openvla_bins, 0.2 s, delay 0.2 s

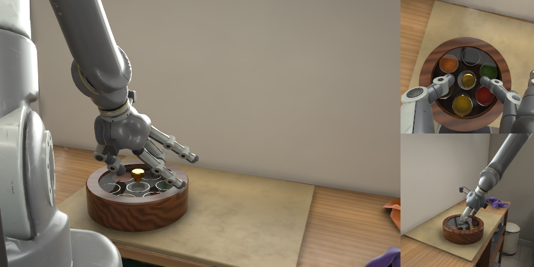R -143 80 959, 11 69 71, 98 4 -19, 55, tips 0 -40 175, 30 126 156, 0 38 177, -30 106 172. Base. Camera 498, 3 -95 -33

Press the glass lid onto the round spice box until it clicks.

126 106 110 128 128 128 93 128 128 128 128 128 128 128 128 129 128 127 129 128 128 128
